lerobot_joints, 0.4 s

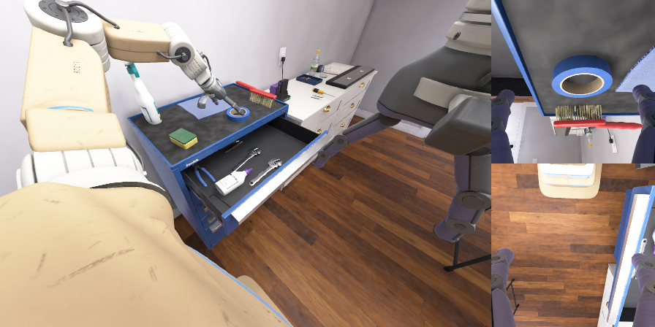R joints 163 -17 -119 77 -38 76 115, 281 39 380, 0 0 -100, 0 100 0, 126, tips 0 -74 146, 0 74 147. L joints -24 116 13 87 -41 10 27, 487 593 224, 58 8 -81, -12 99 1, 126, tips 0 74 146, 0 -74 147. Torso joints 497. Camera 77 62 550, 49 51 -71, 72 -70 0
{"right_j1.pos": 162.5, "right_j2.pos": -16.9, "right_j3.pos": -118.7, "right_j4.pos": 77.5, "right_j5.pos": -37.9, "right_j6.pos": 75.9, "right_j7.pos": 115.3, "right_grip.pos": 100, "right_thumb_x.pos": 0.0, "right_thumb_y.pos": -74.4, "right_thumb_z.pos": 146.1, "right_index_x.pos": 0.0, "right_index_y.pos": 73.6, "right_index_z.pos": 146.7, "left_j1.pos": -24.0, "left_j2.pos": 116.5, "left_j3.pos": 12.6, "left_j4.pos": 87.1, "left_j5.pos": -41.2, "left_j6.pos": 10.2, "left_j7.pos": 26.5, "left_grip.pos": 100, "left_thumb_x.pos": 0.0, "left_thumb_y.pos": 74.3, "left_thumb_z.pos": 145.8, "left_index_x.pos": 0.0, "left_index_y.pos": -74.0, "left_index_z.pos": 146.7, "t1.pos": 497.0}

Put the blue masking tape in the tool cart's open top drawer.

{"right_j1.pos": 162.6, "right_j2.pos": -16.9, "right_j3.pos": -118.6, "right_j4.pos": 77.5, "right_j5.pos": -37.9, "right_j6.pos": 76.0, "right_j7.pos": 115.4, "right_grip.pos": 100, "right_thumb_x.pos": 0.0, "right_thumb_y.pos": -74.4, "right_thumb_z.pos": 146.1, "right_index_x.pos": 0.0, "right_index_y.pos": 73.6, "right_index_z.pos": 146.8, "left_j1.pos": -33.0, "left_j2.pos": 120.3, "left_j3.pos": 15.7, "left_j4.pos": 77.3, "left_j5.pos": -36.7, "left_j6.pos": 15.9, "left_j7.pos": 26.7, "left_grip.pos": 100, "left_thumb_x.pos": 0.0, "left_thumb_y.pos": 74.3, "left_thumb_z.pos": 145.8, "left_index_x.pos": 0.0, "left_index_y.pos": -73.6, "left_index_z.pos": 146.7, "t1.pos": 496.9}
